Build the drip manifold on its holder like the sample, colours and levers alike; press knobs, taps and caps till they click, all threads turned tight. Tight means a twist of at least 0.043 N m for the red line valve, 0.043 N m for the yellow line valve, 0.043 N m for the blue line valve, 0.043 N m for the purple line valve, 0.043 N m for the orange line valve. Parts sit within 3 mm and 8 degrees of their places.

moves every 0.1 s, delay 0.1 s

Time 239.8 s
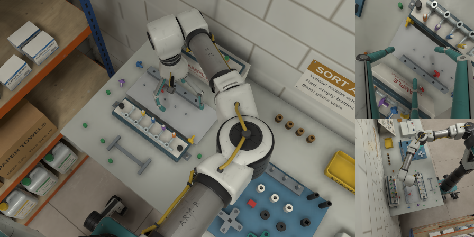C567 R507731363518598489417521551128t500430700i560535700m439535699e534640293

hold
hold
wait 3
R495499513502488497500t500505500i496497500m505497500
R491499525504476495500t500511500i491495500m510494500
R487499536504466493500t500512500i490494500m511494500
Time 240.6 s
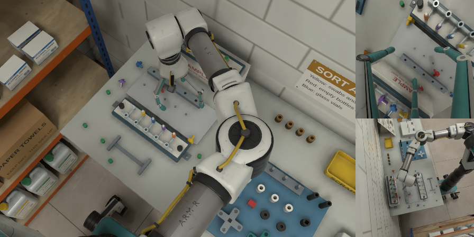C567 R506731368522597494410522538112t500437700i554531700m446531699e532640295

R486500539504463491500t500512500i490494500m511494500
R486500539503462490500t500512500i490494500m510494500
R486500539502462489500t500512500i490494500m510494500
R486500539501463487500t500512500i490494500m510494500
R486500539500464485500t500512500i490494500m510494500
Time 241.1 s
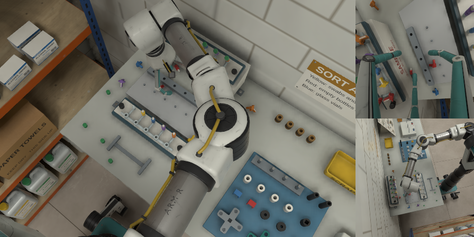C567 R502731384533594510406534493080t500455700i541523700m460523699e521638302

R486500540500464484500t500512500i489494500m510494500
R487500538499466484500t500512500i489494500m510494500
R491499526499476488500t500510500i489494500m510494500
R495499514500487493500t500504499i495497499m505497499
Rt500502500i499499500m501499500
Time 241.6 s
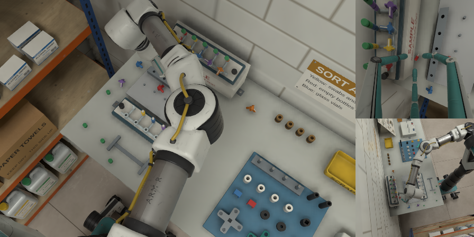C567 R499731399543587525425550457045t500471699i525514699m475514699e511638308

Rt500501500i498499500m501499500
Rt500506499i493496499m507496499
Rt500501500i498499500m501499500
Rt500503499i497498499m503499499
Rt500498501i503502501m498501501
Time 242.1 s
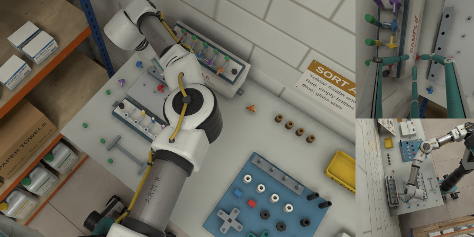C567 R499731399543586526425550457040t500473699i523513700m477513699e511638308

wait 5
Rt500504501
Rt500508498
Rt500508498
Rt500508498
Rt500508498
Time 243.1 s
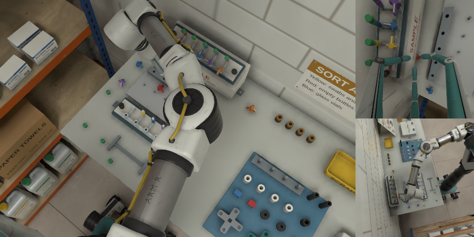C567 R499731399543586526425550457035t500482698i523513700m477513700e511638308

Rt500508498
Rt500508497
Rt500508497
Rt500508497
Rt500507498
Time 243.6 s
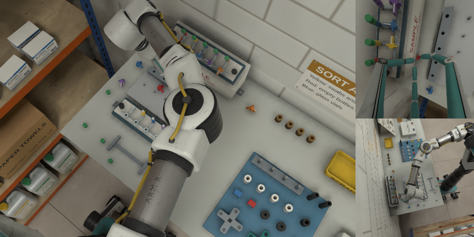C567 R499731399543586526425550457026t500495694i524513700m477513700e511638308

Rt500506498
Rt500506498
Rt500506498
Rt500505499
Rt500505499
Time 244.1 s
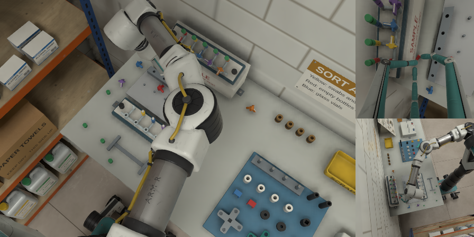C567 R499731399543586526425550457027t500505691i523513700m477513700e511638308

Rt500505499
Rt500505498
Rt500505498
Rt500505498
R500501500t500505499
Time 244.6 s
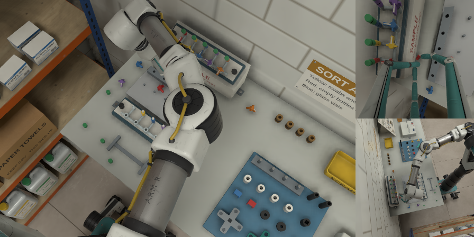C567 R499731399543586526425550457033t500514688i524513700m477513700e511638308

R503507501t500505499
R506513503t500505498
R507517504t500505498
R508518504
R508518504t500502499
